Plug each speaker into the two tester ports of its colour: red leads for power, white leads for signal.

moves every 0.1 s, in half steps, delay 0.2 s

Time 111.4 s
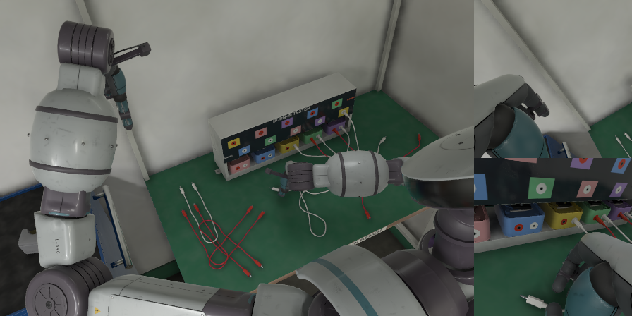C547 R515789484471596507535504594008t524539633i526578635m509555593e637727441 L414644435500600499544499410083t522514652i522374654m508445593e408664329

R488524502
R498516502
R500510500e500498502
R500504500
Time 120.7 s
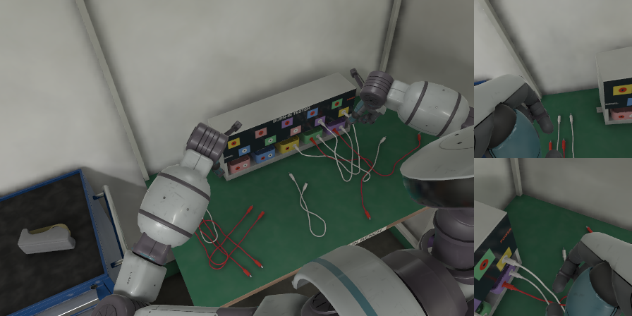C547 R587747519456589513582534546007t524539634i526578635m509554592e684703436 L459725451520597510573492432014t524468634i527422636m508445593e421707329

R602484508506476487500 L538622513503490496500t500497499e537560493
R600486524506476489500 L538618513503490496500t500500499i500501499e539558495
R587490528503478490500 L537614511505490497500t500498499i500503499m500500498e539554493
R569488526505482493500 L533606513505492497500t500498500i499500500m500501500e537548493
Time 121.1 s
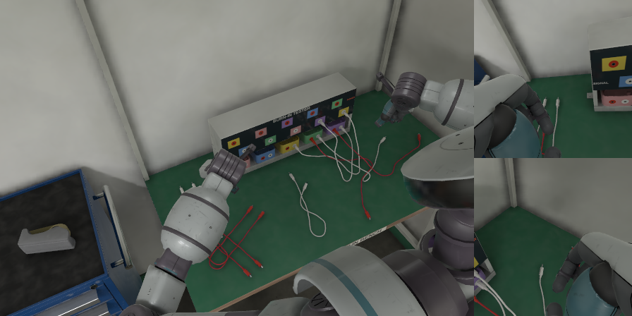C547 R609743515463592510576524560007t524539634i526578635m509554593e703689427 L468750454522597514578491438010t524464633i527422636m508445593e428720328

R548494515505490495500 L527600510503494496500t500499500i500501500m500501500e535544495
R530500504503494496500 L525592508502494498500t500499501i500498501m500500501e535540497
R512500502 L519576507502494498500i500499500e529532496
R504498501 L515556506
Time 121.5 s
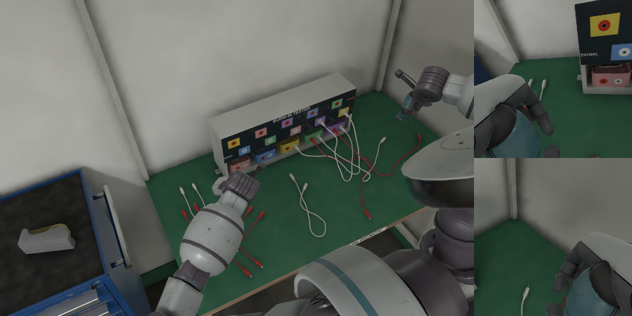C547 R625741519467594508569518570007t524539634i526578635m509554593e712679421 L475773456524596517581490442007t524462633i526423635m508446593e436730327

L510542503502498500500
R500500500 L508526503502498500500
L504512501
hold
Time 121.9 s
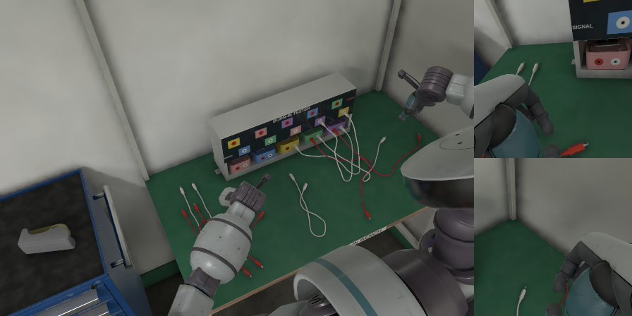C547 R626741520468594508568517571007t524539634i526578635m509554593e713677420 L479786457524595518582490444007t524462634i526423635m508446593e441736327

L498500500
hold
hold
hold
L505504505
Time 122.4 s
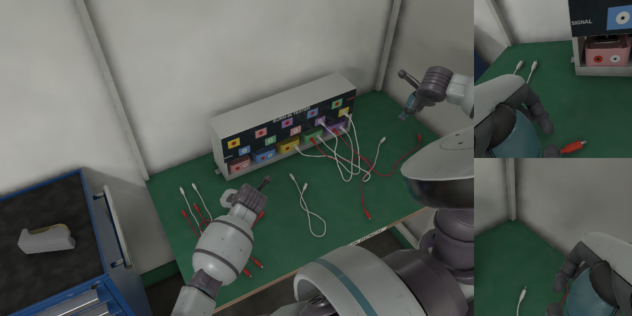C547 R626741520468594508568517571007t524539634i526578635m509554593e713677420 L479787458524595519583490445007t524462634i526423635m508446593e442737326

L513510510
L520520515
L522524517
L518526515
L509522509
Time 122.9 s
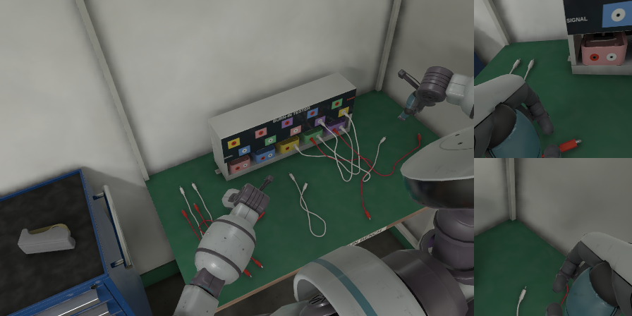C547 R626741520468594508569517571007t524539634i526578635m509554593e713677420 L481790459524595519583490445007t524462634i526423635m508446593e444738328

L504516503
L500510500
hold
hold
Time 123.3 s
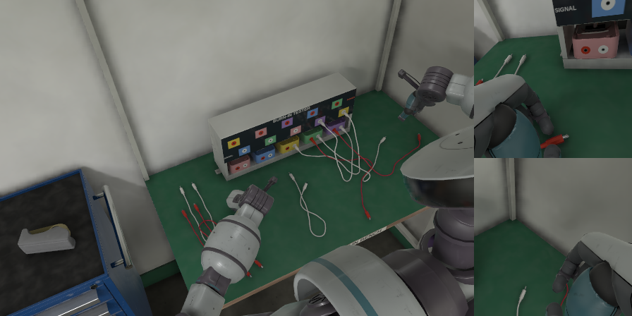C547 R626741520468594508568517571007t524539634i526578635m509554593e713677420 L484794462524595519583490445007t524462634i526423635m508446593e447740330

hold
hold
Lt500498500i500500501
Lt500495500i500504501
Lt500495500
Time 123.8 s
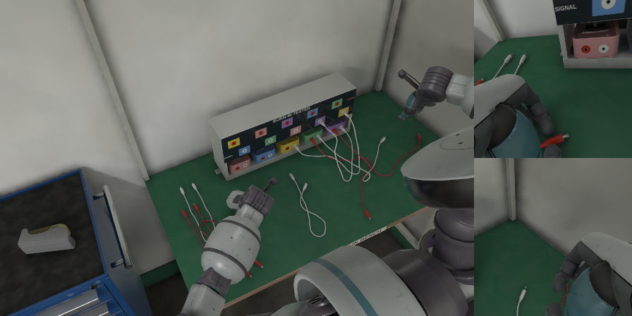C547 R626741520468594508568517571007t524539634i526578635m509554593e713677420 L484794462524595519583490445007t524462634i527423635m508446593e447741330

Lt500496500i500505501
Lt500497500i501505500
Lt500497500i501505500
Lt500501500i500501500
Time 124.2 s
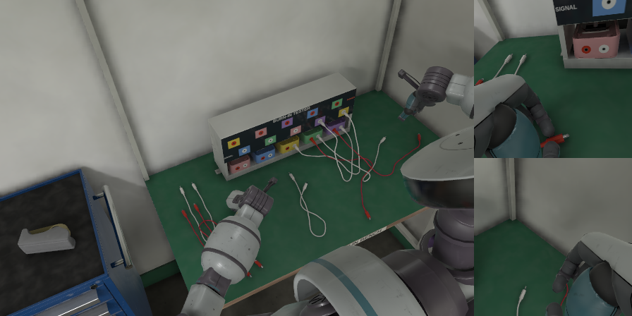C547 R626741520468594508568517571007t524539634i526578635m509554593e713677420 L483794462524595519583490445000t524457634i527427635m508446593e447741330

Lt500498498i500502499m500500498
Lm500500497
Lt500496498i500503499m500500497
Lm500500498
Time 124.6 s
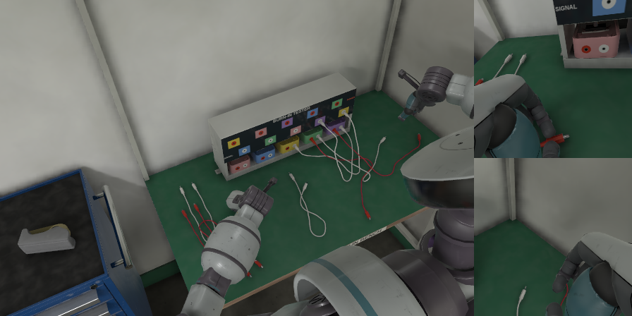C547 R626741520468594508568517571007t524539634i526578635m509554593e713677420 L484795461524595519583490445000t524456634i527430635m508446593e447741330

Lm500500498
hold
hold
L500498500
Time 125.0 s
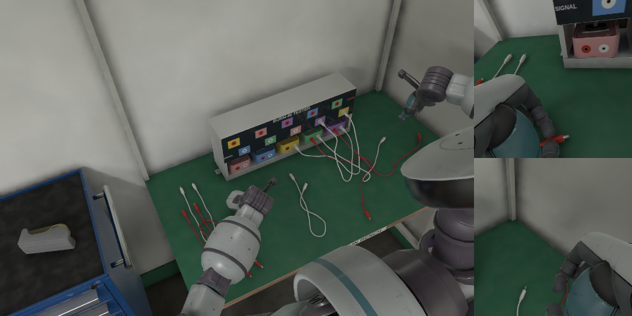C547 R626741520468594508568517571007t524539634i526578635m509554593e713677420 L484795461524595519583490445000t524456633i527430635m508445589e447741330

L500494500e494494503
L502488502
L503480506500498500500t501496498i501504498
L508468513498492498500t501495498m500500499
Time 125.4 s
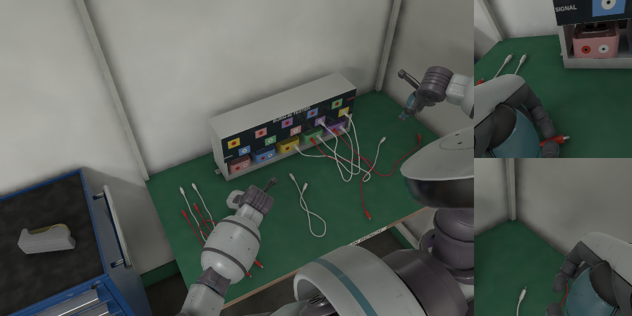C547 R626741520468594508568517571007t524539634i526578635m509554593e713677420 L484794461524595519583490445000t524455633i527430635m508445589e447740330

L513454522497486495500i501505498
L521440535497478494500t501494498m500500498
L528432544495468491500i501506497m500500498e538500576
L533426553493458489500t501493497i501507497m500500498e551500594
